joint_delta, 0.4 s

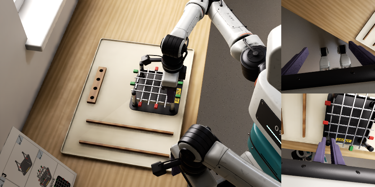R joints 74 97 -60 136 -78 99 -102, 272 -374 92, 0 0 -100, -61 -79 0, 15. L joints 128 11 -100 76 -53 97 -116, 441 24 263, 0 0 -100, 0 -100 0, 128. Torso joints 262. Camera 704 362 1260, -24 -55 -80, -90 44 -4

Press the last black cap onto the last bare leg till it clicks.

R487505487504484480497485 L499497500496500501499500
